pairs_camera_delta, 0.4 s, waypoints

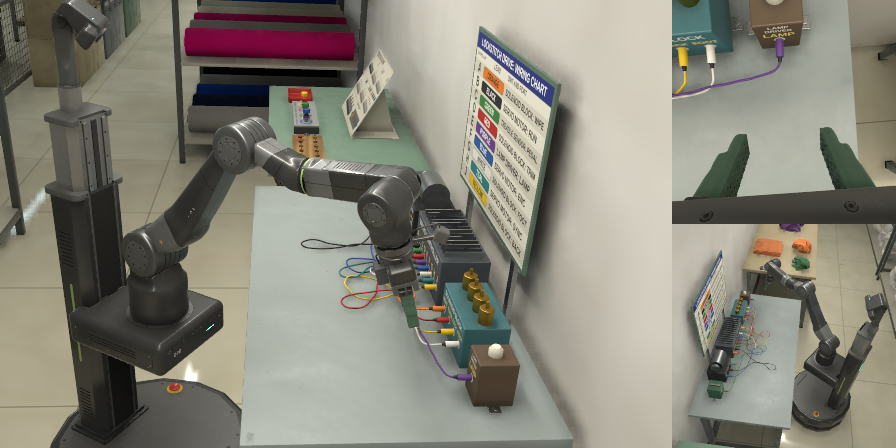R 137 161 1341, 24 86 44, 7 44 -90, 60. Base. Camera 921, 5 -90 -43

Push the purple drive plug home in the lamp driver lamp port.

done
